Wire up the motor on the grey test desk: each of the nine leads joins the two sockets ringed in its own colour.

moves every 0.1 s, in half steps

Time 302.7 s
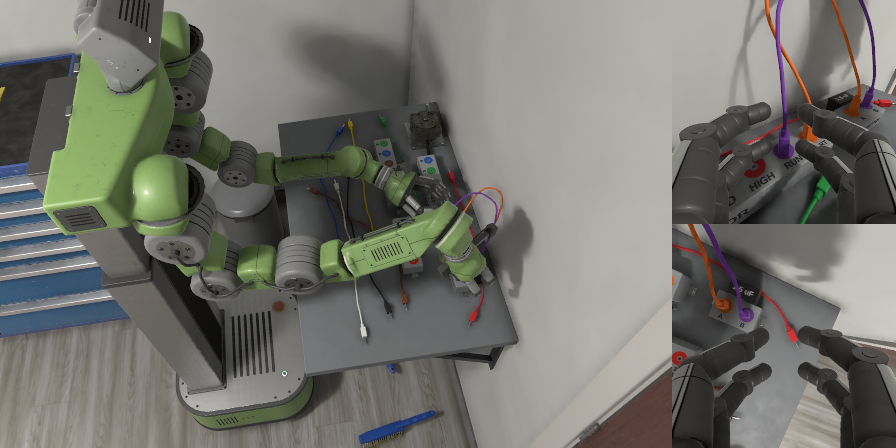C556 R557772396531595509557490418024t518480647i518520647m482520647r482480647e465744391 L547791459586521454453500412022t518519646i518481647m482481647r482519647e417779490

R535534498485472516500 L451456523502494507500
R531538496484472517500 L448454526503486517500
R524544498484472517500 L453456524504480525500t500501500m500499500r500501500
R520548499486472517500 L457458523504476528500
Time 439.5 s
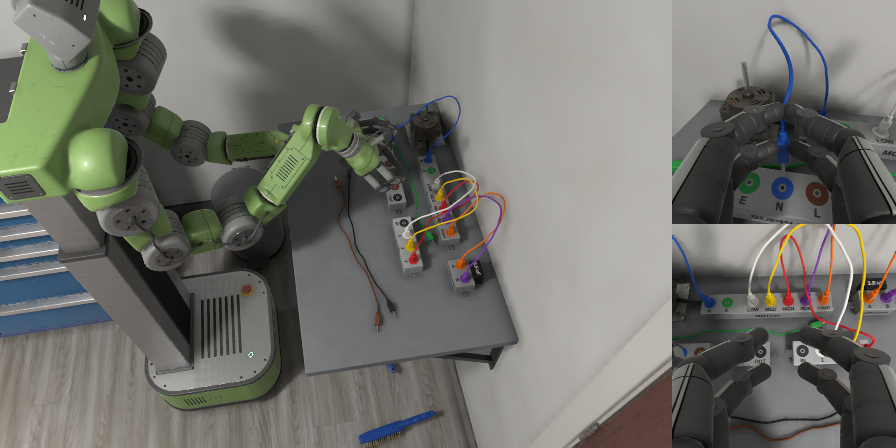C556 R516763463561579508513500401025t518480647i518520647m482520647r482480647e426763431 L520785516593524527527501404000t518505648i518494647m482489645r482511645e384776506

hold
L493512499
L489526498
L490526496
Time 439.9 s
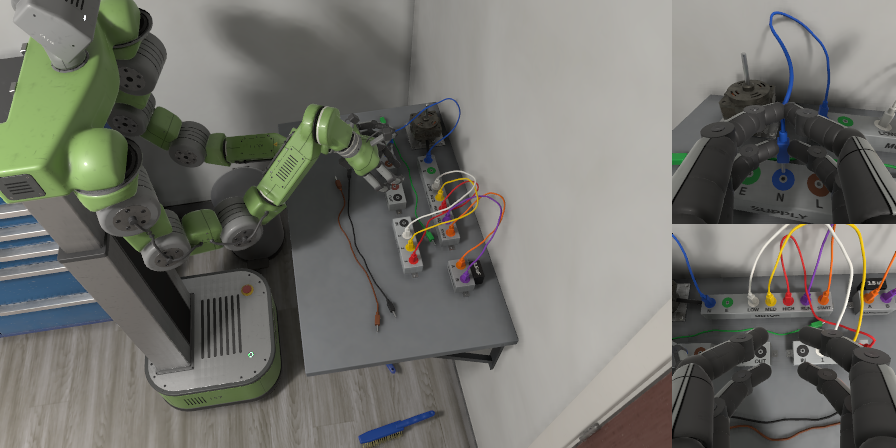C556 R516763463561579508513500401025t518480647i518520647m482520647r482480647e426763431 L518789516593525527527500404000t518505648i518494647m482489645r482511645e383777506

L494518497
L497512500
L497512500
hold
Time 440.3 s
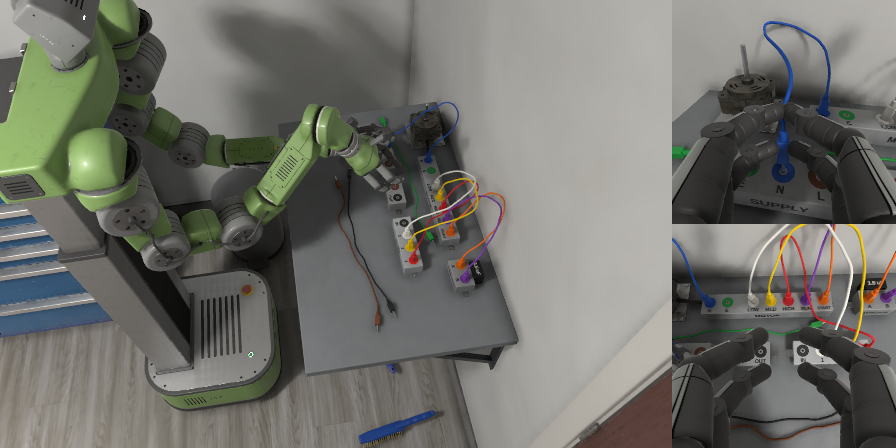C556 R516763463561579508513500401025t518480647i518520647m482520647r482480647e426763431 L518791515593524527527500404000t518505648i518494647m482489645r482511645e383778507

L496508499
L487508496
L481506493
hold
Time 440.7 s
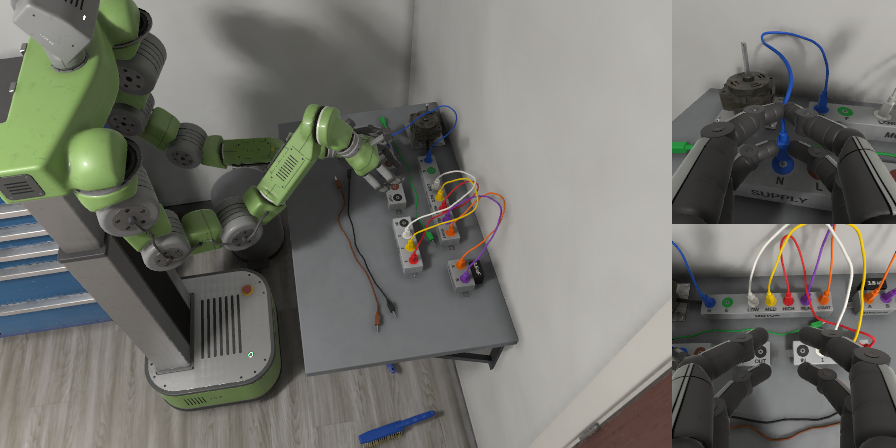C556 R516763463561579508513500401025t518480647i518520647m482520647r482480647e426763431 L516791515593524527527501404000t518505648i518494647m482489645r482511645e381778507

L493504499
hold
hold
hold
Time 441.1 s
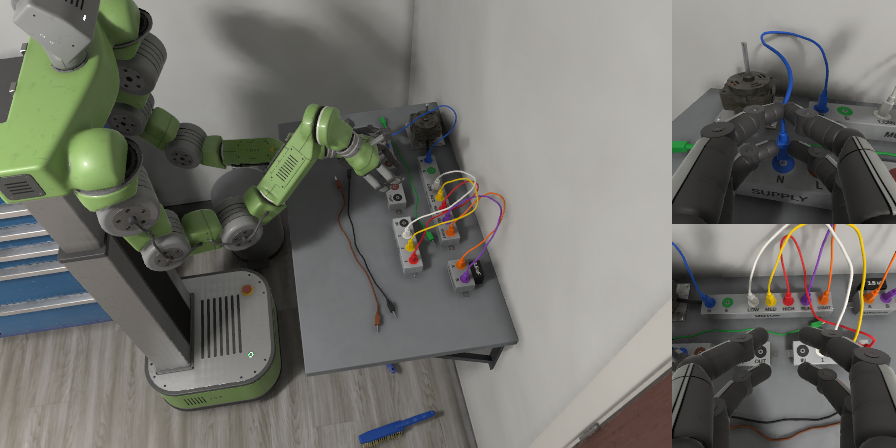C556 R516763463561579508513500401025t518480647i518520647m482520647r482480647e426763431 L516791515593524527527500404000t518505648i518494647m482489645r482511645e380778507

hold
hold
hold
L496516499
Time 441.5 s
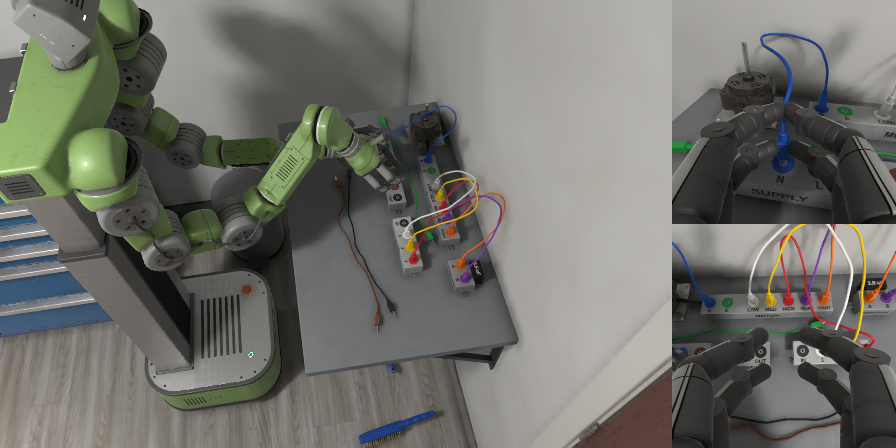C556 R516763463561579508513500401025t518480647i518520647m482520647r482480647e426763431 L516791515593524527527500404000t518505648i518494647m482489645r482511645e380778507

L496528499
L496534499
L494538497
L496540499
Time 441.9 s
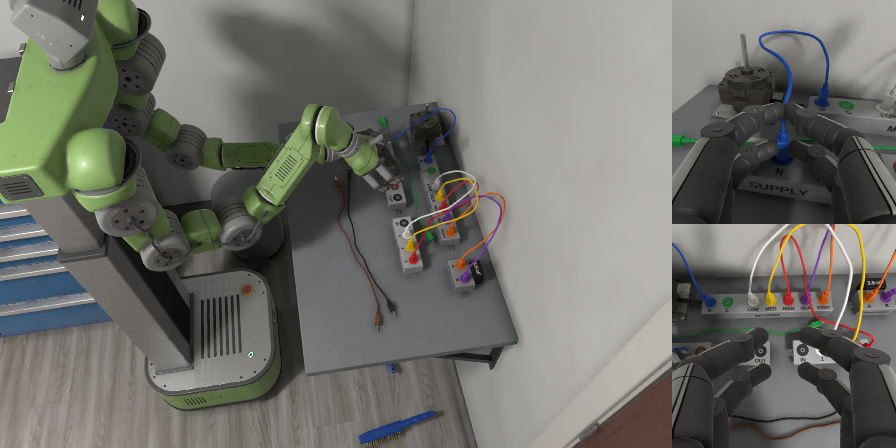C556 R516762463561579508513500401025t518480647i518520647m482520647r482480647e426763431 L516794515594522527527500404000t519505648i518494647m482488645r482510645e381779507

L497536500
hold
hold
hold
L496514502
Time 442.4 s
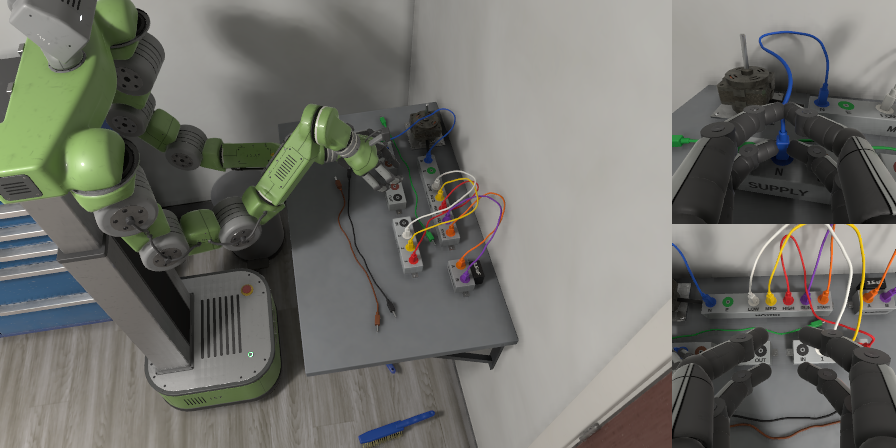C556 R516762463561579508513500401025t518480647i518520647m482520647r482480647e426763431 L516794515594522527527500404000t519505648i518494647m482488645r482510645e381780507

L496496502
L497494500m500529483
hold
hold
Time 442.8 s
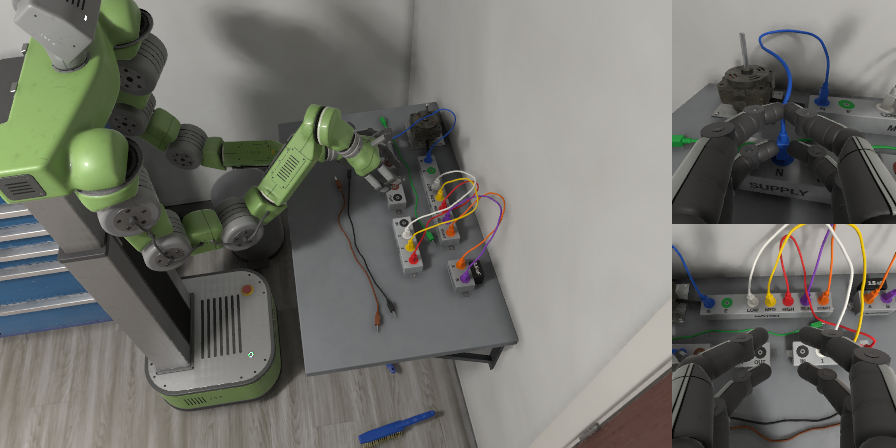C556 R517763463561579508513500401025t518480647i518520647m482520647r482480647e426763431 L516794515593524527527501404000t518505648i518494647m482488645r482510645e380779507

hold
L496498499t500475485m500529484r500472484
L496500499t500483489i500525485m500521489r500479489
Lt500500496i500505495m500506497r500495497
Lt500511499i500490499m500495501r500506501
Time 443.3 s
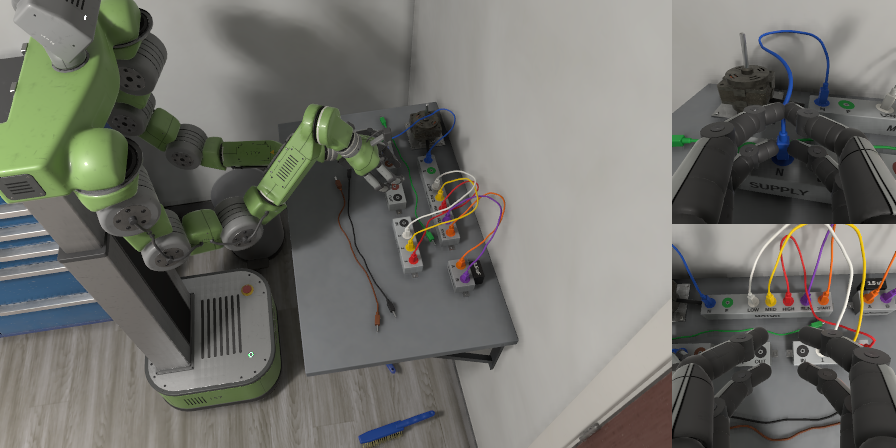C556 R517763463561579508513500401025t518480647i518520647m482520647r482480647e426763431 L516794515593524527527501404000t518506647i518494646m482488645r482511645e380779507

Lt500513500i500486501m500493502r500508502
L497498500t500513501i500485502m500493502r500507502
L494492497t500505501i500492501m500496501r500504501
L486486495t500501500i500498500m500499500r500501500
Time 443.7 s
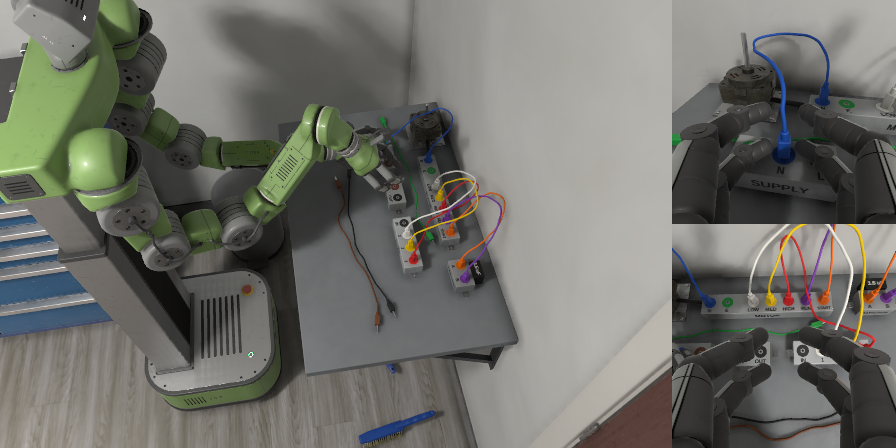C556 R516763463561579508513500401025t518480647i518520647m482520647r482480647e426763431 L515794515593525527527501404024t518520647i518480647m482481647r482519647e380779507

L471472492t500498500i500501500
L463456493t500501500i500499500m500499500r500501500
L472446501504508507500t500501500i500499500
L489444509509516517500
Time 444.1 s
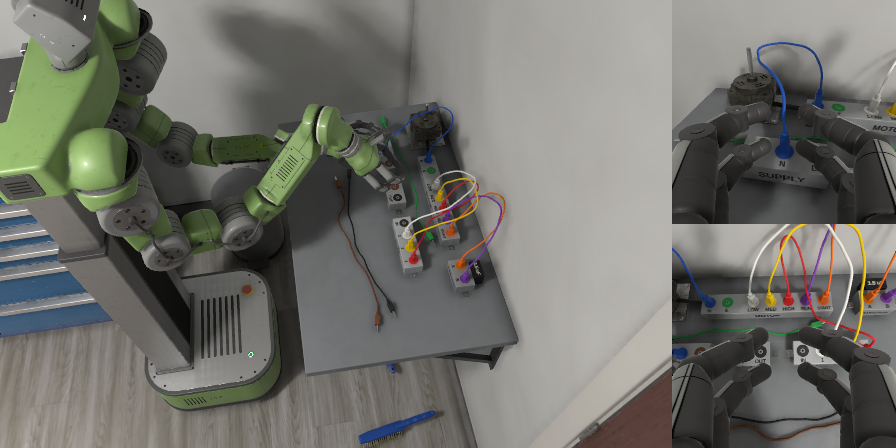C556 R516763463561579508513500401025t518480647i518520647m482520647r482480647e426763431 L509786514593526525525502403024t518520647i518480647m482481647r482519647e374776507

L505450515512520522500
L516460518512524525500
L520466519514526526500
L520468519514526526500
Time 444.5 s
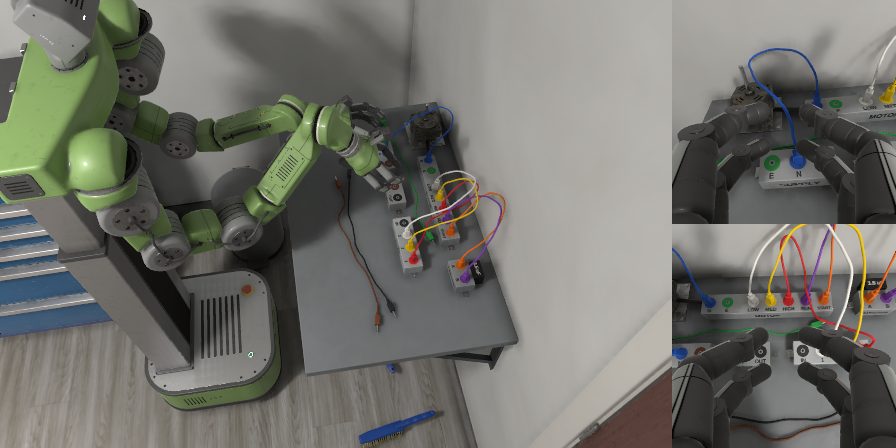C556 R516763463561579508513500401025t518480647i518520647m482520647r482480647e426763431 L512777517590541512507514401025t518520647i518480647m482480647r482520647e380768508

L520470522512526525500
L518474528512526525500
L515478531512526528500
L514482532512526528500
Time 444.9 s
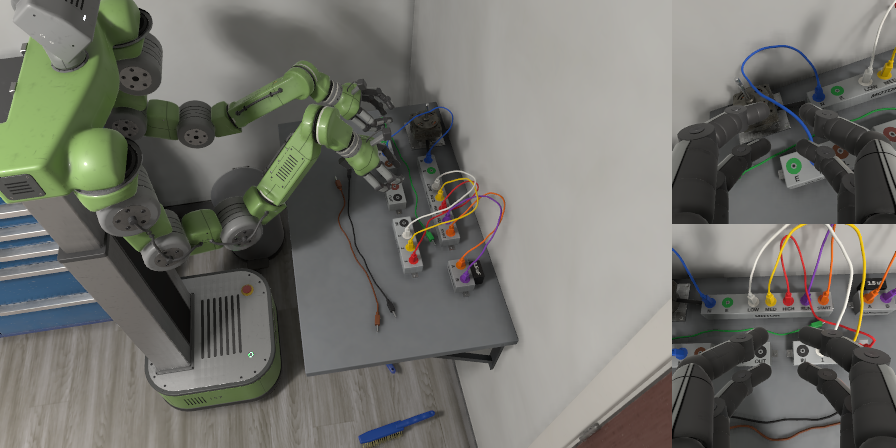C556 R516763463561579508513500401025t518480647i518520647m482520647r482480647e426763431 L516772523582558500484523404025t518520647i518480647m482480647r482520647e392761511

L511486535514526526500
L507490537514526526500
L507490537514526526500
L505494538514524526500
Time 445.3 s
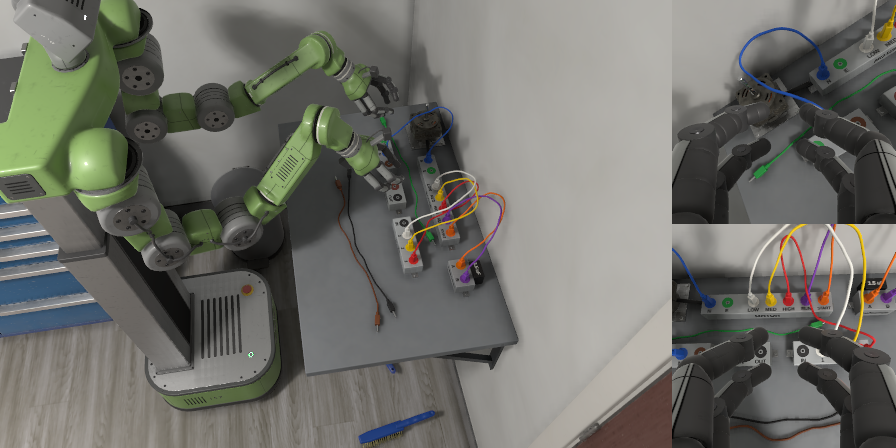C556 R516763463561579508513500401025t518480647i518520647m482520647r482480647e425763431 L518771531568573492460527412025t518520647i518480647m482480647r482520647e406752517

L503498538514524526500
L502500535514524526500
L501504537514526526500
L501510534514526526500
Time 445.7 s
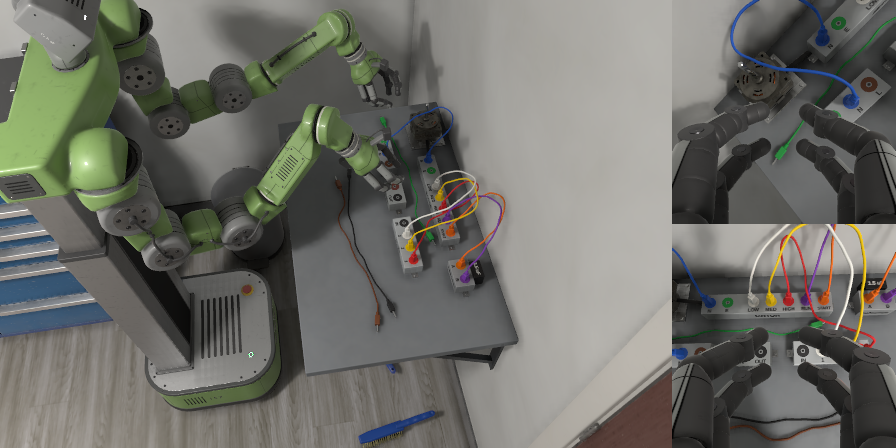C556 R516763463561579508513500401025t518480647i518520647m482520647r482480647e425763431 L519772539550586488439525425025t518520647i518480647m482480647r482520647e417742523

L502516532512524525500
L501522528512524525500
L499528524515524525500
Re503498500 L501532517515524525500e553482511
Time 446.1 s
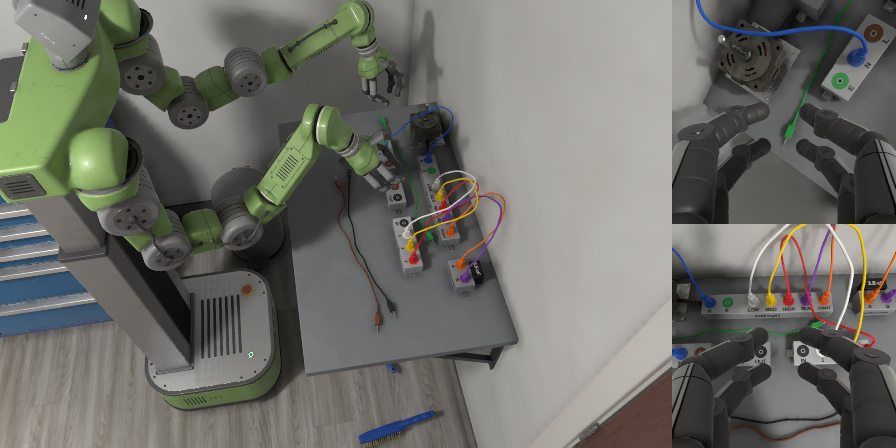C556 R516763463561579508513500401025t518480647i518520647m482520647r482480647e425763431 L519777546530595489422518440025t518520647i518480647m482480647r482520647e428734528

L500536511514526526500e551484507
L499540507514526526500
L499540501515524525500
L499542499515524522500
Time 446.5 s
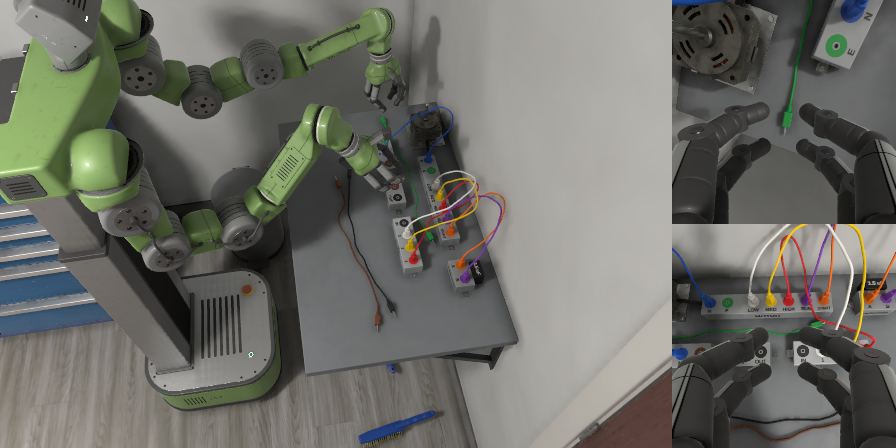C556 R517763463561579508513500401025t518480647i518520647m482520647r482480647e425763431 L519786548509600495410506457025t518520647i518480647m482480647r482520647e439730528

L497546497510518515500
L497548497506508508500
L497530497
hold
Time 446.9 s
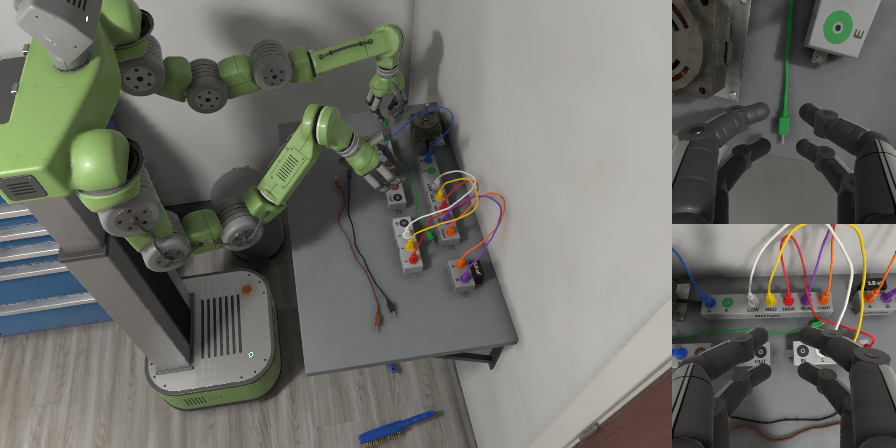C556 R517763463561579508513500401025t518480647i518520647m482520647r482480647e425763431 L518795548500600500406500466025t518520647i518480647m482480647r482520647e443731528

L497498497500500500500
hold
hold
hold
hold
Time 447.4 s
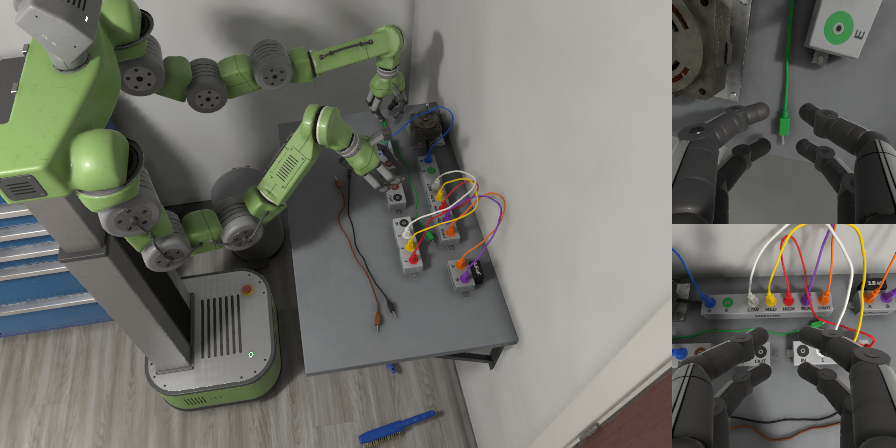C556 R516763463561579508513500401025t518480647i518520647m482520647r482480647e425763431 L518795548500600500406500466025t518520647i518480647m482480647r482520647e444730528

hold
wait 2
L494524497500502500500
L494548497500506500500
L494550497
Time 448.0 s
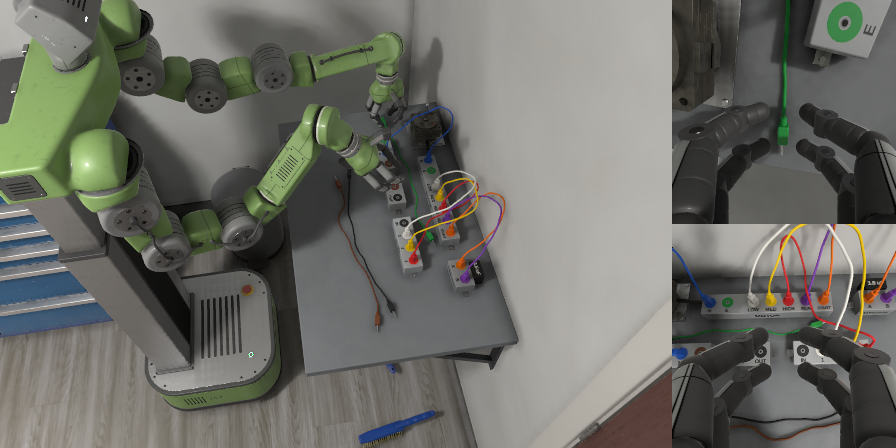C556 R516763463561579508513500401025t518480647i518520647m482520647r482480647e425763431 L518802548500600500405500468025t518520647i518480647m482480647r482520647e444733528

L497536497t500497500i500503500m500503500r500498500
L497528497t500496499i500505498m500506498r500494498
L497518497t500498500i500502500m500502500r500498500
L496508499i500501500
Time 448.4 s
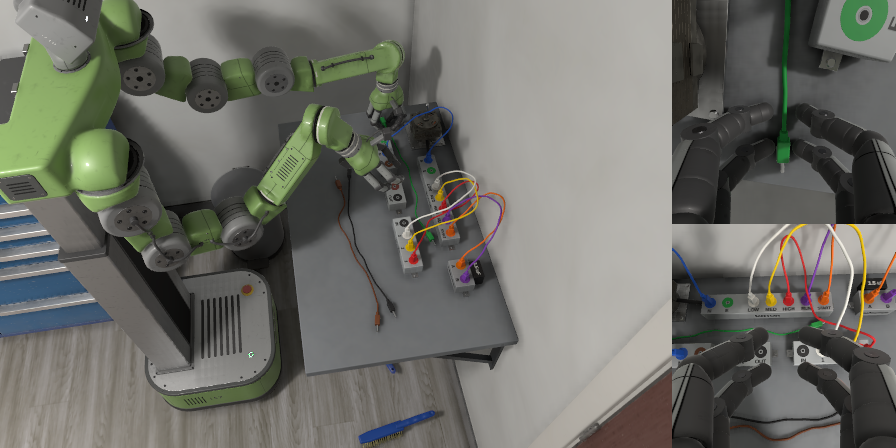C556 R516763463561579508513500401025t518480647i518520647m482520647r482480647e425763431 L518808548500600500405500468019t518517646i518483646m482484646r482516646e444736528

Le497516500
hold
Lt500497500i500502500m500502500r500498500
Lt500495500i500504500m500505500r500495500
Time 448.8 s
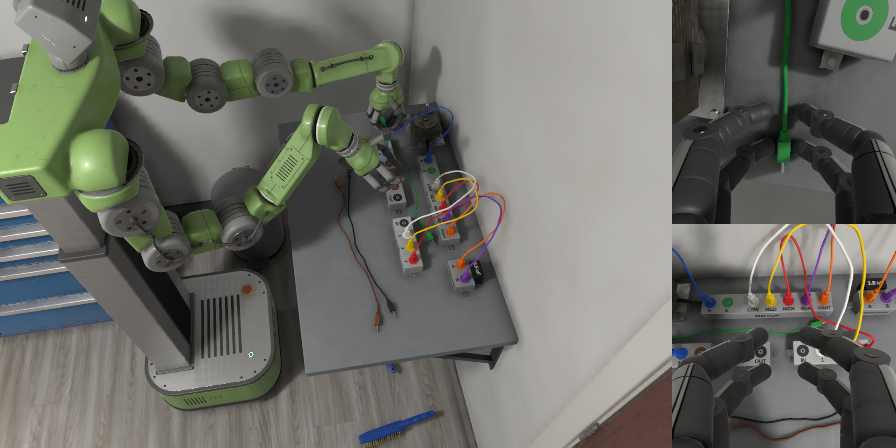C556 R516763463561579508513500401025t518480647i518520647m482520647r482480647e425763431 L518808548500600500405500468017t518516647i518483646m482484647r482516647e444737528

Lt500495500i500504500
Lt500495500i500504500m500505500r500495500
Lt500495500i500504500m500501500r500499500
Lt500495500i500504500m500500499r500500499
